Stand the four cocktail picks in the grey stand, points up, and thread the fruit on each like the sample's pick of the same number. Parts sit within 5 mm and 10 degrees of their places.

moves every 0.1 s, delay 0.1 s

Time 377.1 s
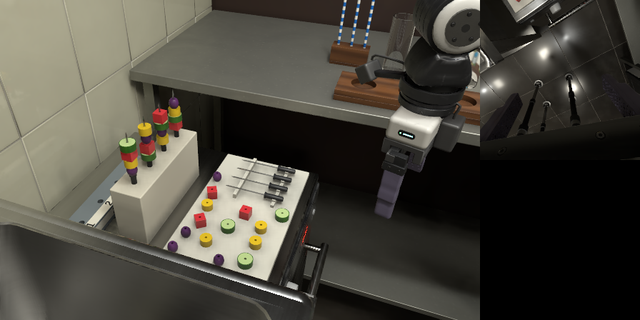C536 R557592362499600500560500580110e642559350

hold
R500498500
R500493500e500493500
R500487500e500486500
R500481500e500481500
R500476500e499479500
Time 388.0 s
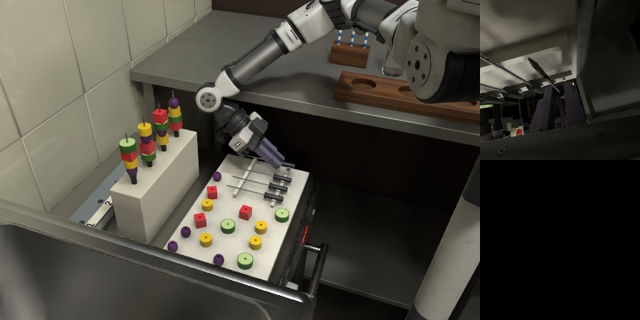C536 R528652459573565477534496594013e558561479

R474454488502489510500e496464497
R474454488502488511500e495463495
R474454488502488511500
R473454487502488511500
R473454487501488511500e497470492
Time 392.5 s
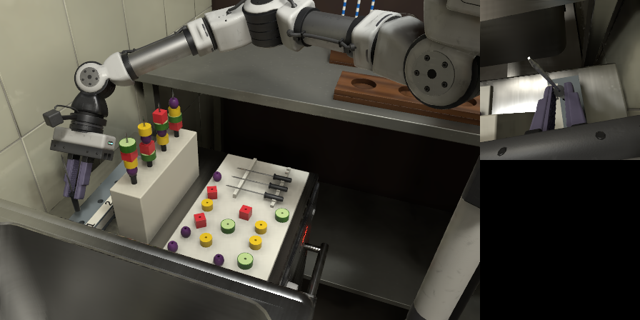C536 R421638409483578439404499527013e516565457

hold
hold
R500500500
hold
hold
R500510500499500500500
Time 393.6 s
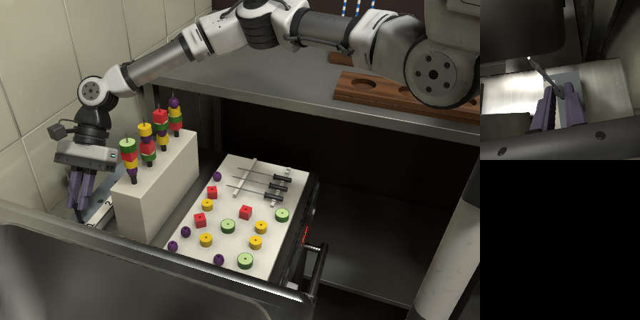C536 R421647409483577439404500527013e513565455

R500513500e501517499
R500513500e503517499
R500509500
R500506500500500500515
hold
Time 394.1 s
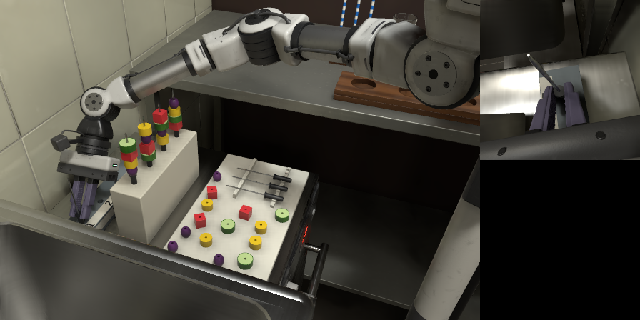C536 R421652409483577439404500527013e515573454

R500501500
hold
hold
hold
hold
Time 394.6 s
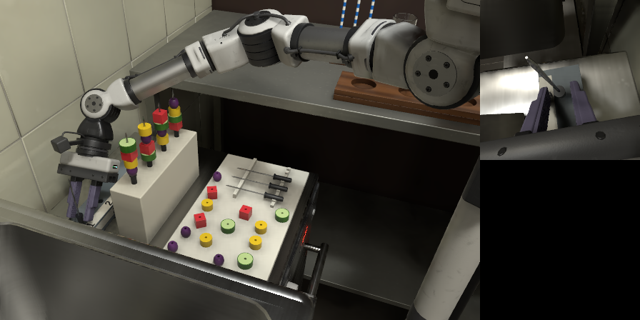C536 R421653409483577439404500527028e514574454

hold
R500485500
R500469500
R500455500502502500500e505467510
R500449500503505499500e505456510
R500446501504506498500e507455507
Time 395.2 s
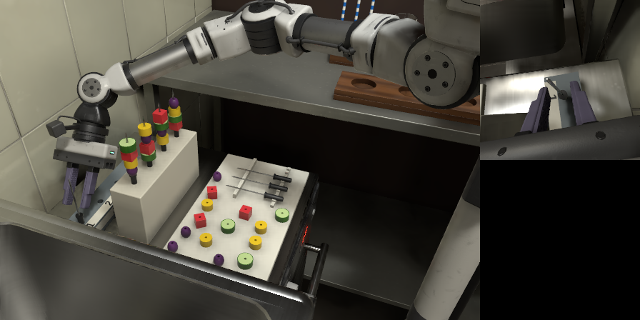C536 R421641409482578440404499528028e516566457

R501446501504505498500e505457503
R500445501504505498500e506456500
R501446500504506498500
R504446501505507498500e511466501
R510449504507508497500e515469503
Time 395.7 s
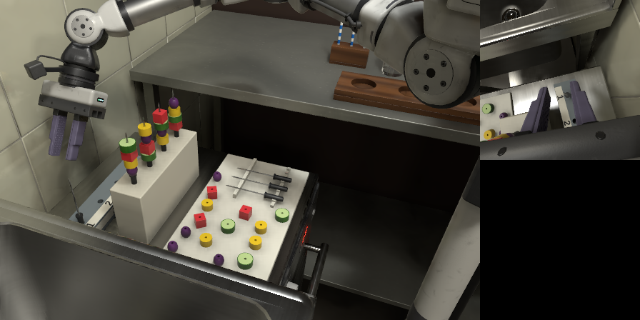C536 R421614409479582447407500537028e520542459

R521457508508510495500e521473507
R531466511509513494500e527477511
R538478514510514494500e531485515
R543488516510514493500e531492516
R545497517510515492500e529500516
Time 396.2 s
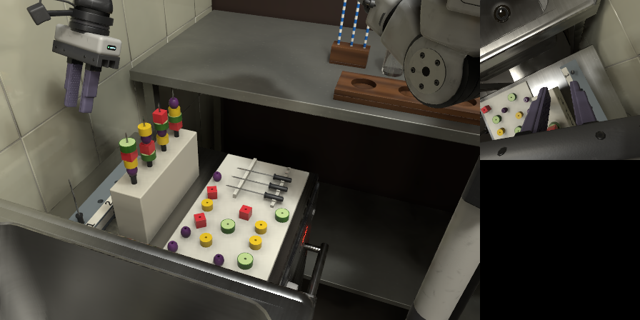C536 R434590414477592467418500557028e532528463

R546501517509515491500e526507516
R545504516508514491500e523508514
R543507515508514490500e520509512
R541512514508515490500e516502507
R539516513507515489500e514503506
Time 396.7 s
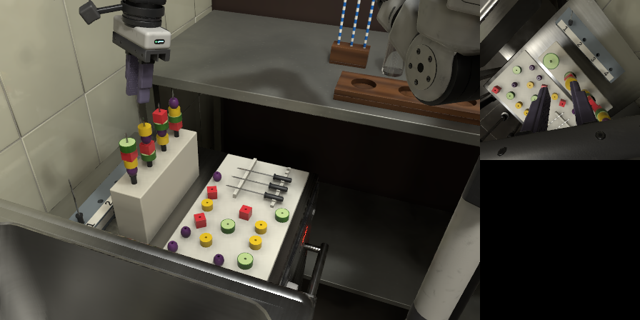C536 R458590422485598488437500578028e547530471

R537520513506514488500e510508506
R535523512506514489500e507506504
R533526511506514489500e505501502
R532528510505515488500e503501501
R531529510504515488500e501503501
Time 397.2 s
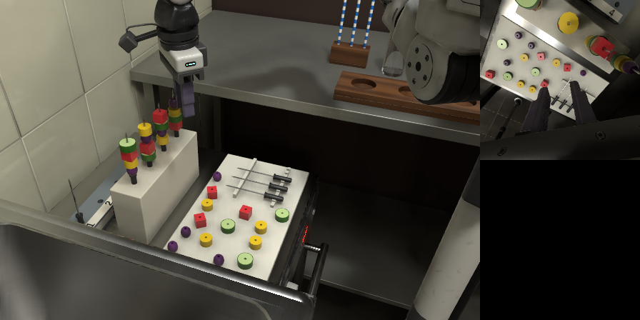C536 R478601429504600502461500592028e553532474

R530530510503515488500e501505502
R530530510502514488500e500508502
R530530509502514487500
R530530509502515487500
R529530509501515488500
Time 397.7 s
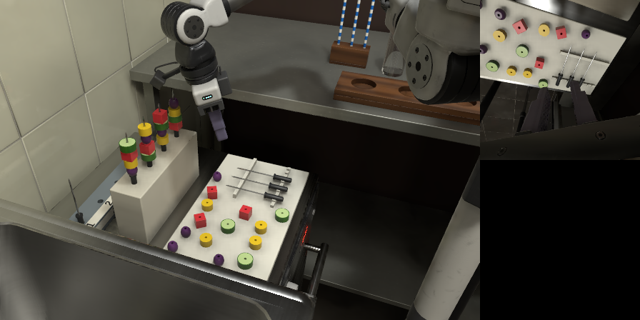C536 R495618434528596503488501599028e554535475

R529530510500514488500
R530530510499514488500e507515505
R530530509499515488500
R529530509499515488500
R528533509498514488500
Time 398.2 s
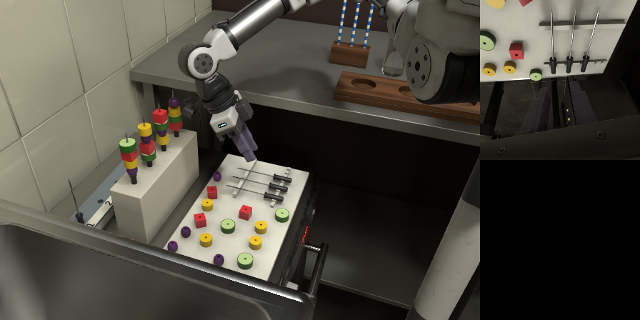C536 R511635439549587491516501599028e557544478

R526535508497513490500
R517534505498509493500e503524502
R508529502499504497500e497518500
R503517500
R501505501500500500500
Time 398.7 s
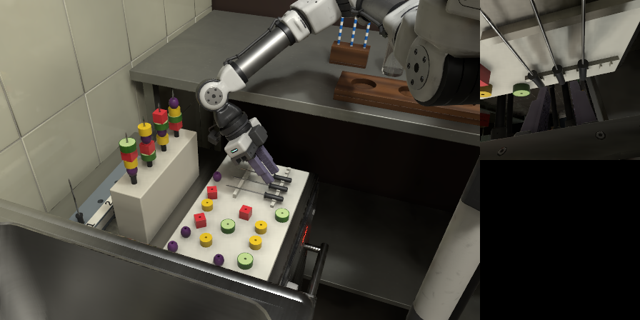C536 R522652442559578478535501594028e560558479

hold
hold
R499508500
R499516501
R500514501
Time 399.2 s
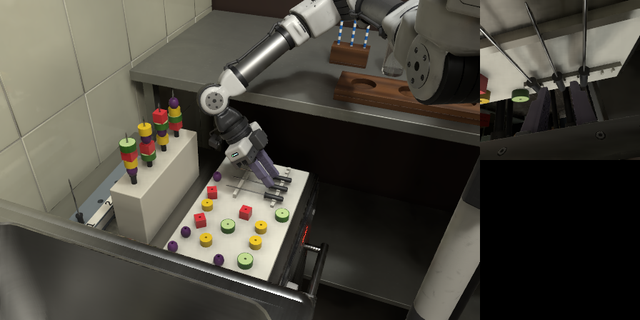C536 R522655442559578477535501594028e559559479

R500507500
R500503500
hold
hold
R500500500501500500472
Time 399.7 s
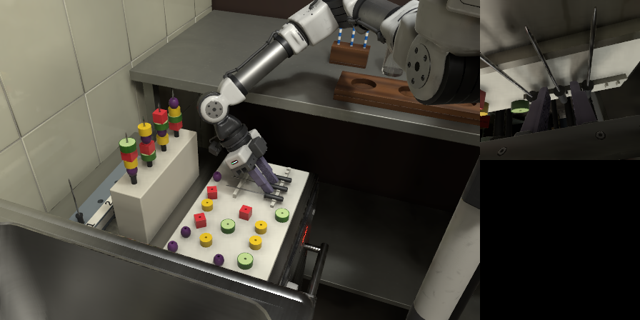C536 R522659443559578478535501594028e559562479

hold
hold
hold
hold
hold
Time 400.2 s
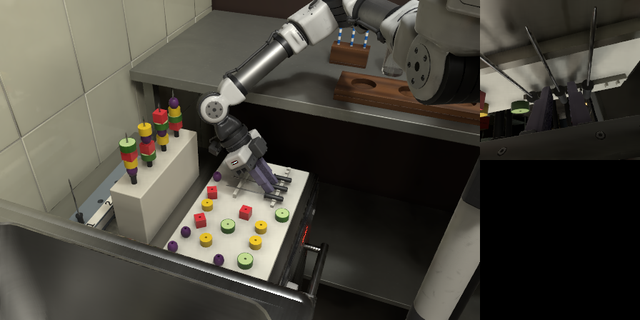C536 R522659443559578478535500594014e558562479

R500497500
R499485500500500501500
R498472500500499502500
R495460499501494505500e508467501
R492452499502489509500e509458499
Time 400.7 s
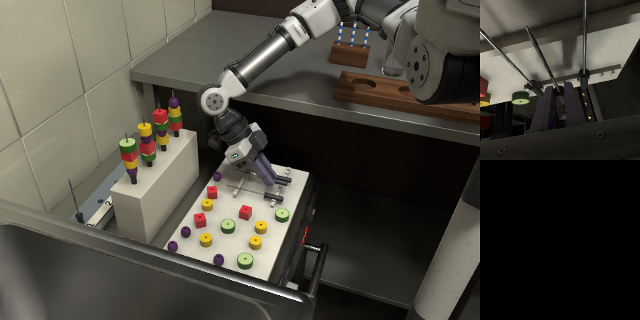C536 R522655443558579478535500594013e560558480

R490449499503487511500e511457497
R489450498502487512500e515461496
R488449498501487512500e517464495
R488449498501487512500e520470495
R488449499501487513500e525486498
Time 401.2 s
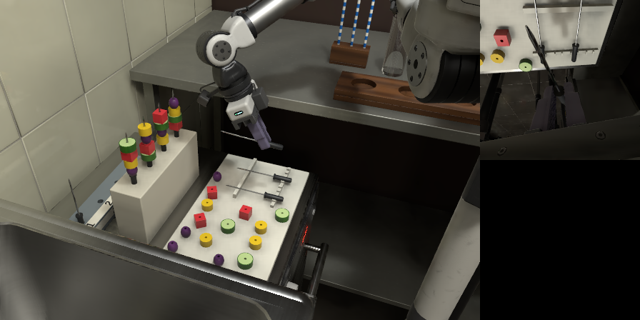C536 R516626442543590494512501599013e567536478

R487450499500486513500e525492499
R484454498499486512500e517489497
R480458497498487512500e512489497
R474464496497487512500e505494498
R468470495497486513500
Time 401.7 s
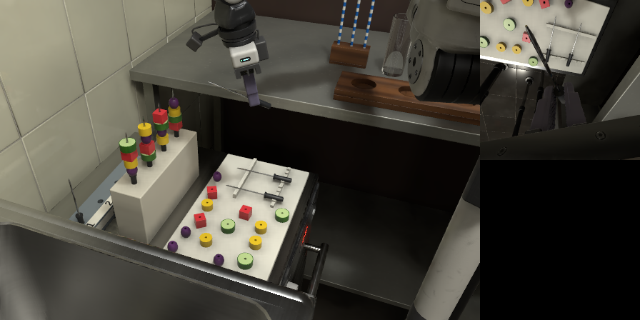C536 R508599441520598503486500599013e578529476

R460479493496486513500
R454487491496487512500
R449494491495487512500e472512502
R447499490495487512500e470514501
R446501490495488511500e468517500
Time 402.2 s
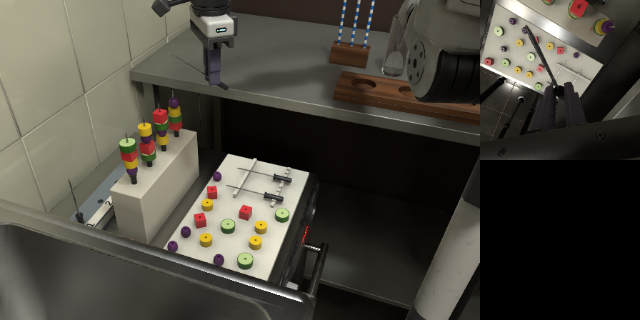C536 R489589438499600499464501593013e569532477

R446501489494488511500e467520499
R445501489493488511500e468521498
R446501490493487511500e468521496
R449505490493487511500e470525495
R452510490492487511500e474528495
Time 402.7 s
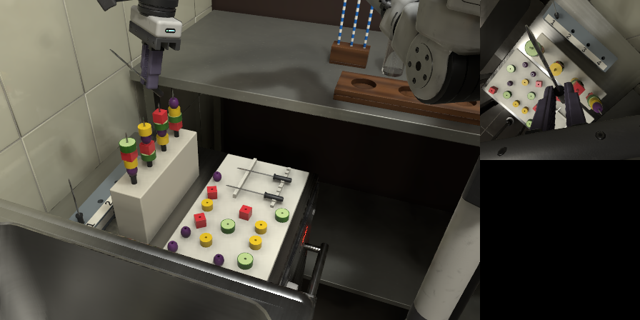C536 R457589432480597484441501580013e551542476

R458517492491487510500
R466524494491487509500
R473531495490487509500
R479536495489487509500e491542495
R484540496489487508500e496543494
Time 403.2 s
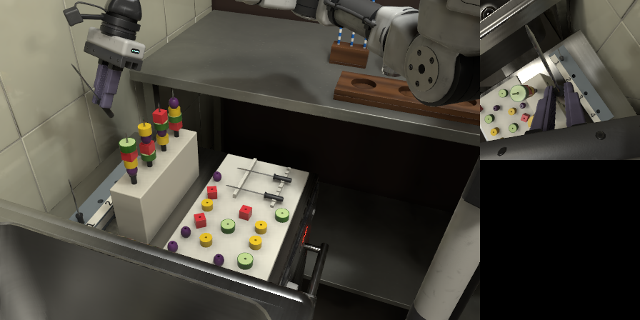C536 R436599428470588462422501563013e540561473

R488543497489487507500e495544491
R490545498489487506500e493544487
R491545497489487506500e490540484
R491545497488487505500e485534480
R492544498489487505500
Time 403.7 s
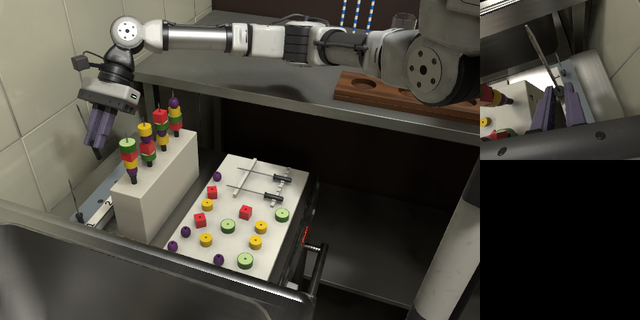C536 R429622426472573437409501541013e535584467

R494538498492491503500
R496529499496495502500
R499516500499498501500
hold
R500500500500500500500
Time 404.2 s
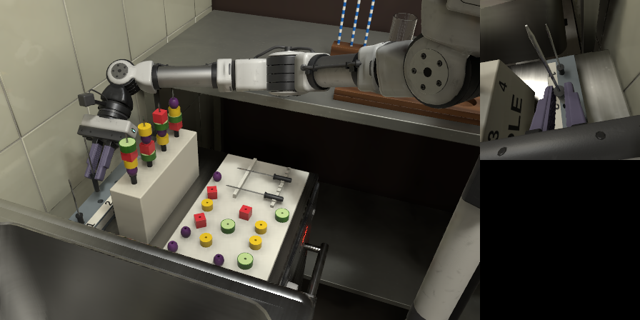C536 R426640425479563425404500527013e528594458

hold
hold
hold
Re498488505
Re497478509
Re497476509
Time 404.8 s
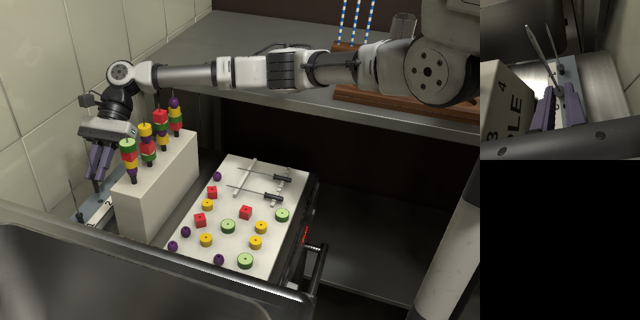C536 R426640425479562425404500527013e528593458

Re496474508
Re494474506
Re494475504
Re494476502
Re492477500
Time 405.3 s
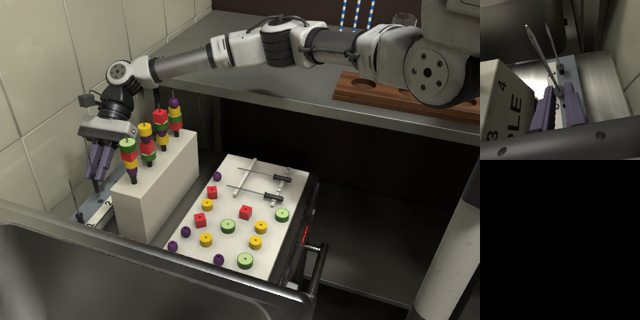C536 R426640425479563425404500527013e525579462

R501500501e492480499
R500501501e497490499
Re498497499
hold
hold
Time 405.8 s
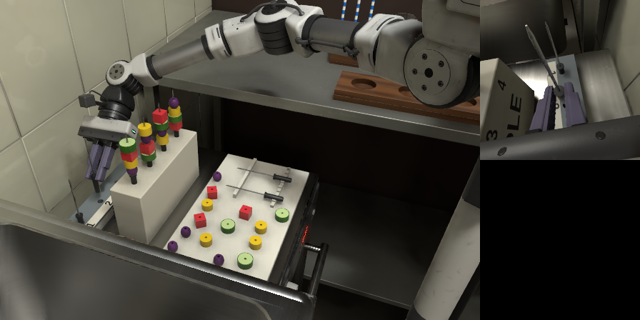C536 R426640425479562425404500527013e523571462

hold
R501506500e502509500
R501512500e503516499
R500514500e501517497
R500512500e501514497
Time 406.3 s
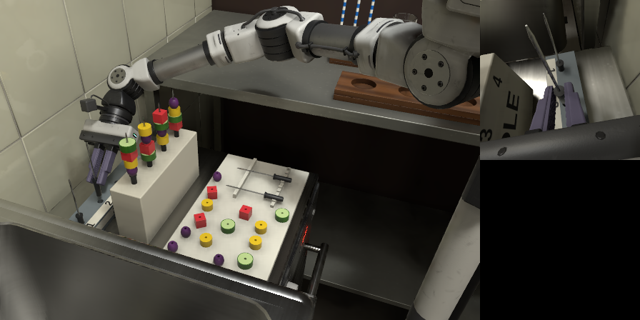C536 R426644425479562425404500527013e523574462

R500511499e501512497
R500511500e501511497
R500512500e500514496
R500514500e501515495
R500511500e500511496
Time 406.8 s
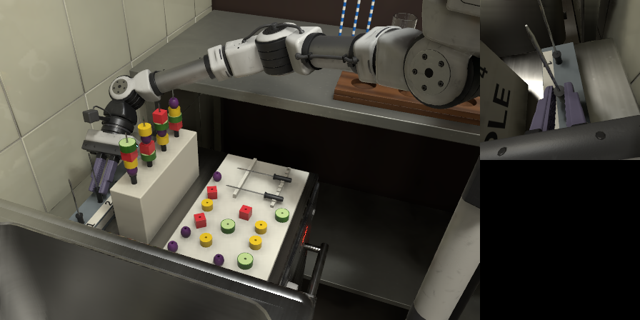C536 R426650425479562425404500527013e523582460

R500505500500500500515
R500502500
hold
hold
hold
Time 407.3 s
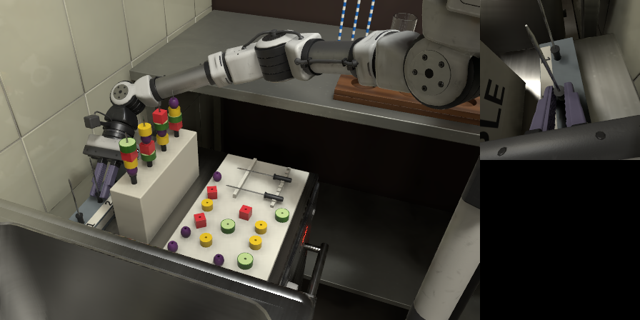C536 R426653425479562425404500527020e523585459

hold
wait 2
R500485500
R500468500e509489510
R500455501502502500500
R500449500504505499500
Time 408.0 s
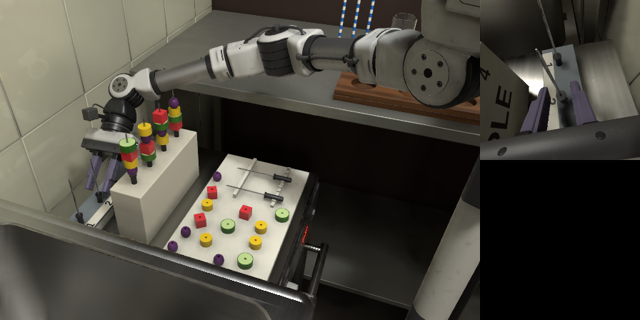C536 R426646425478563425404500528028e525582461

R500446500505506498500e513460517
R501446500506506498500e511456514
R501446500506506498500e510455510
R503446501506507497500e510457507
R509448502507509496500e515449506
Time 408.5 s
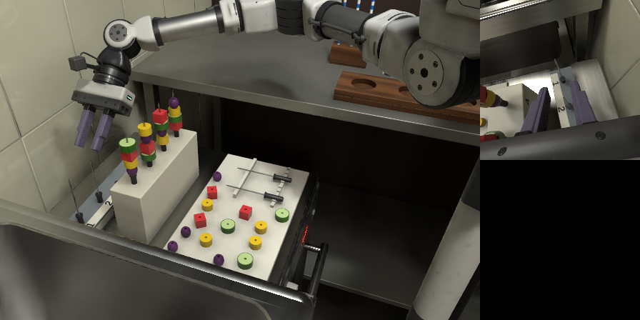C536 R427617426473570434407499538028e532562469

R518455503509511496500e523445506
R527466504510513494500e527444503
R533478504510513493500e530454502
R537488505510513492500e530467502
R539494505510514492500e529477503
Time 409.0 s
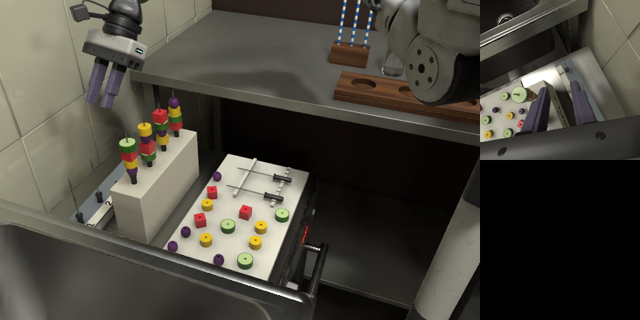C536 R438596427468583454418500557028e544534471

R540499505510514491500e527483503
R539503505510514491500e523487502
R537506505509514490500e518493502
R536509505508514489500e514498502
R535512504508514489500e509504503
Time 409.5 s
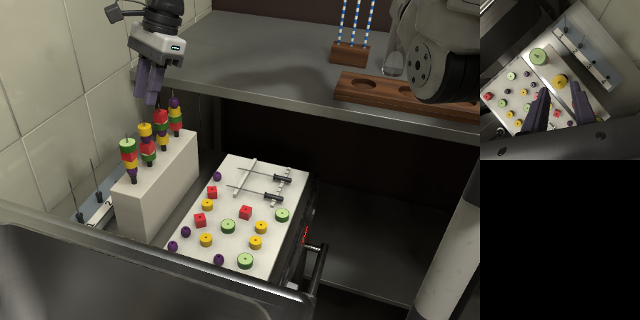C536 R459595429473594478436499576028e558525472

R534514503507514489500e505508504
R531517503507514488500e501514506
R530520503506514488500e498518506
R529523503505514488500e495510502
R528525503505514487500
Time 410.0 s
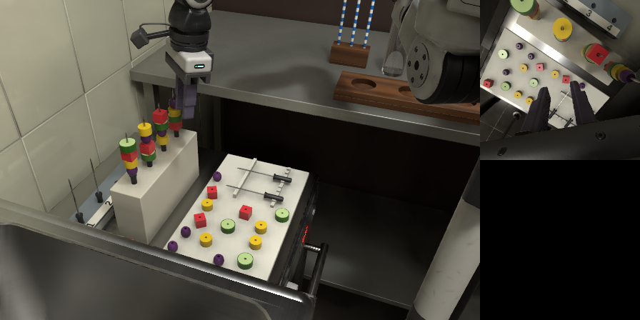C536 R477604431491599496458500591028e561530475

R527526503504514487500
R526526503504514487500
R526526502503514487500
R526526502502514487500
R527526502501514487500e492508500
